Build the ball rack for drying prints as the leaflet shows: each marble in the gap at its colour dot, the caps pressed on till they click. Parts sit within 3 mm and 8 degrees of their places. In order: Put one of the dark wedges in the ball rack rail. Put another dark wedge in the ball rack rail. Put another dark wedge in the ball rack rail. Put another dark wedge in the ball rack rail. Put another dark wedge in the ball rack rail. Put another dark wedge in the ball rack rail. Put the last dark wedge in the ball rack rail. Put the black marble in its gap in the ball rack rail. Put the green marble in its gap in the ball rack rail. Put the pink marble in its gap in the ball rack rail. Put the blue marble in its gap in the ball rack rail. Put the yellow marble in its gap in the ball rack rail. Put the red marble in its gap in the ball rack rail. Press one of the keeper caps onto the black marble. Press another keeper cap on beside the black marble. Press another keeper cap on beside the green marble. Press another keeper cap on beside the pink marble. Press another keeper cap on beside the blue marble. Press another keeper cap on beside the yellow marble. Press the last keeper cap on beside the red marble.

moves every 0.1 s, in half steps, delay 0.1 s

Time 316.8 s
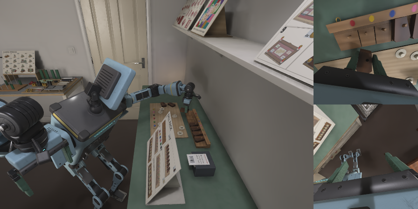C530 R419604322499600500453499412110e349579334 L566678520499600500473500404038e496641546

L563524435501448498500
L544520456500464497500
L527514475500478497500
L513508490501490498500
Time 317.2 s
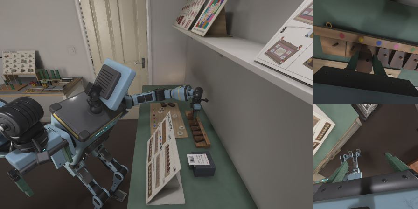C530 R419604322499600500453499412110e349579334 L576681510499600500501500400038e503642534

hold
hold
hold
hold
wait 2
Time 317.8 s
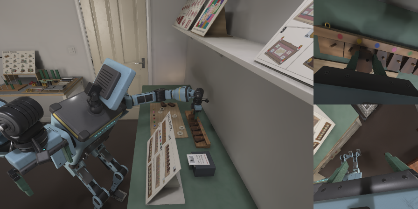C530 R419604322499600500453499412110e349579334 L577682509500600501503501400038e504642532

L500502500500498500500
L500506500498496499500
L502510501498496499500
L500512503500496500500
L500512500
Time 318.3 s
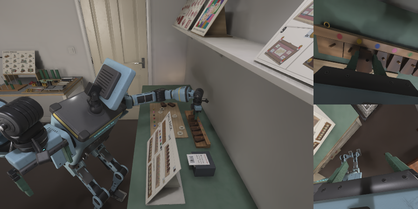C530 R419604322499600500453499412110e349579334 L577683510500600500506500400038e504643532

L500510500
L500512500
L500512500
L500510500
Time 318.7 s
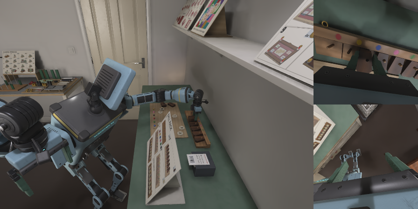C530 R419604322499600500453499412110e349579334 L577685510500600500506500400038e504644533

L500510500
L500512500
L500512500
L500510500
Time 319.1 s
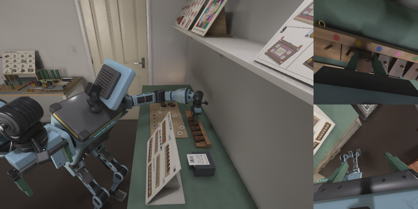C530 R419604322499600500453499412110e349579334 L577688510500600500506500400038e504645533

L500510500
L500510500
L500510500
hold
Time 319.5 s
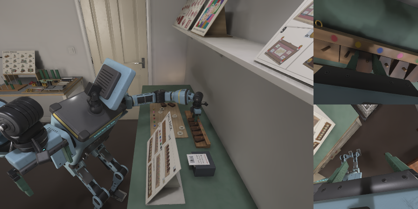C530 R419604322499600500453499412110e349579334 L577690510500600500506500400038e504645533

hold
L500502500500500500510
L500502500500500500507
hold
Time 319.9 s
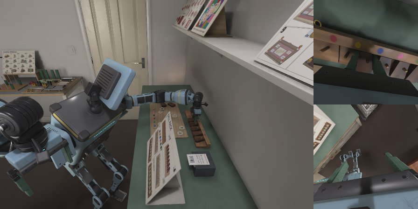C530 R419604322499600500453499412110e349579334 L577691510500600500507500400045e504646533

hold
L500494500
L500480500
L499464502
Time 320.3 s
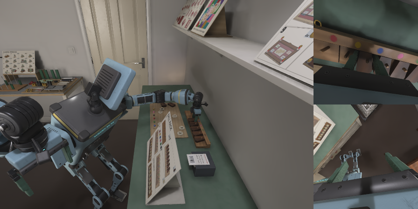C530 R419604322499600500453499412110e349579334 L577690510500600500507500400045e504646533

L498448503
L495446509500494500500
L491458518500482500500
L479474537500468500500
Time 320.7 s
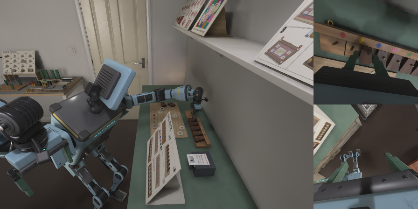C530 R419604322499600500453499412110e349579334 L576679512500600500513500401045e503641534

L465484559501452498500
L457490568501444498500
L462492562500448500500
L463496560500450500513
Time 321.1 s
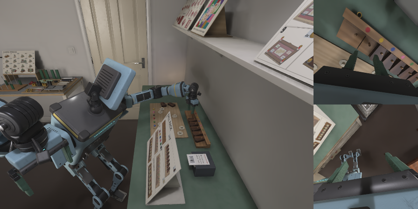C530 R419604322499600500453499412110e349579334 L568676525501600500548500412045e496641547

L457498568500440500500
L449498582500428500500
L443498593500420500500
L441498596500418500500
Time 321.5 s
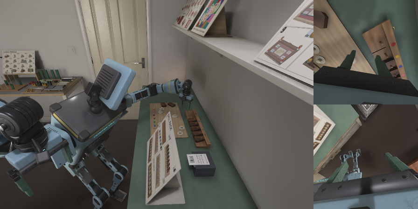C530 R419604322499600500453499412110e349579334 L559676539501600500581499442058e487641556

L440498597500418500500
L443500593502420501500
L449504582500426500500
L455512574500434500500
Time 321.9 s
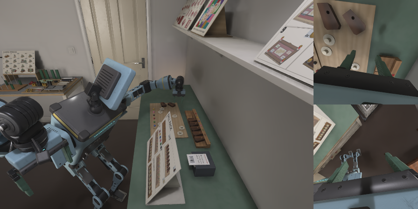C530 R419604322499600500453499412110e349579334 L546676560500600500600500499058e473639568

L457522568500444500500e454496527
L461530563502450501500
L462538562500448500500
L467538555500454500500
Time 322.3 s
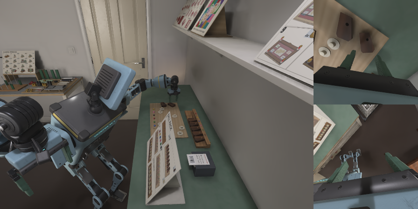C530 R419604322499600500453499412110e349579334 L536683576500600500589500546058e459637575

L477528540501468498500
L487516520500482500500
L494506508
hold
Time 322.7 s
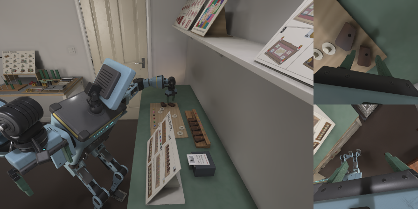C530 R419604322499600500453499412110e349579334 L533687582500600500580500560058e456637576

hold
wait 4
L500506497501498498500
L500514497
L498522499500498500500
